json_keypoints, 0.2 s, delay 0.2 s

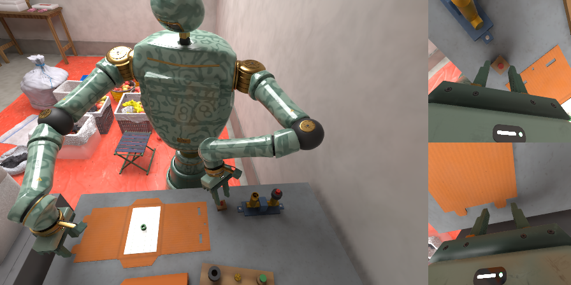R 596 -259 33, 1 1 -100, 98 21 1, 48. L 380 191 52, 22 27 -94, 78 -63 0, 40. Base. Camera 803 164 709, -74 -3 -67, -10 99 6
{"right": {"points": [594.8, -259.9, 153.4, 562.8, -265.9, 33.0, 628.9, -251.7, 33.7]}, "left": {"points": [353.6, 158.5, 164.7, 403.4, 172.4, 52.3, 356.7, 210.1, 52.3]}, "base": [0.0, 0.0, 0.000]}

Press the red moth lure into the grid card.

{"right": {"points": [594.7, -259.9, 153.5, 562.8, -265.9, 33.1, 628.9, -251.8, 33.8]}, "left": {"points": [355.8, 157.8, 160.7, 401.0, 175.6, 48.2, 362.6, 206.2, 48.4]}}
